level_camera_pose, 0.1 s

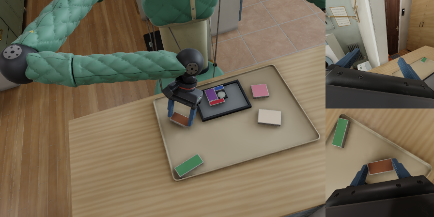R -72 799 464, -25 88 -40, -85 0 53, 70. L 465 463 571, -19 7 -98, -91 36 20, 110. Camera 831, -14 84 53, 99 17 0
R482700366475588460415500553070 L616616393481507402409536520110

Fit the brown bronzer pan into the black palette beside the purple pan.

R483697367483588456407500537065
